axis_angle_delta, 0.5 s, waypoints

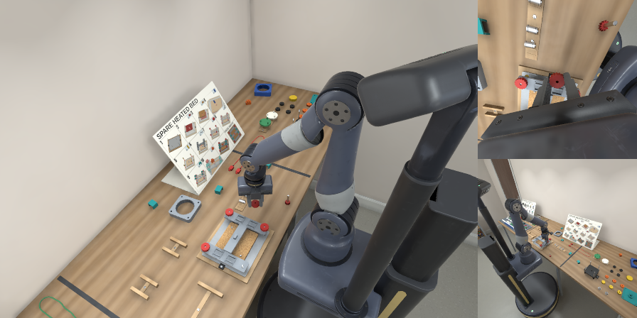R 322 -4 916, 1 -1 -100, -86 -52 -1, 28. Base. Camera 13 554 1753, 39 -60 -70, -87 -49 -6

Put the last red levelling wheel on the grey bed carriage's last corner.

position: -3.6 12.4 -0.1; rotation: 0.00 0.01 1.00 52.2; gripper: 0.0
